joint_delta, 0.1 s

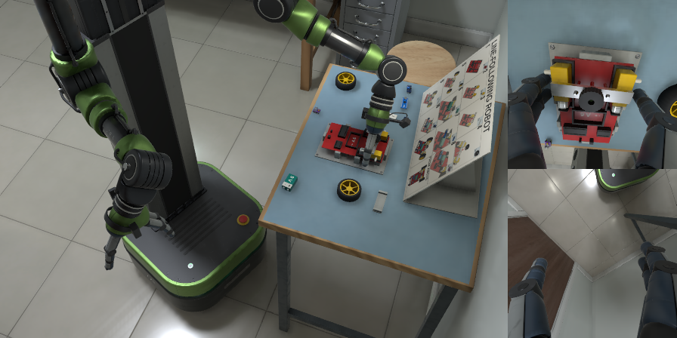R joints 12 -7 109 -41 -98 -99, 395 -359 1001, 0 0 -100, 17 99 0, 126, tips 0 -75 146, 12 74 147, -12 74 147. L joints 23 17 53 41 -75 78, 521 334 840, -3 1 -100, 40 -92 -2, 114, tips 0 66 145, 12 -65 147, -12 -65 147. Torso joints 825. Base. Camera 1031 -566 2059, -45 40 -80, 71 71 -5

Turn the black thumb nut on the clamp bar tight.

Rt500500500i500500500m500500500 L500480568493464532501t500501500i500499500m500499500 B500500500
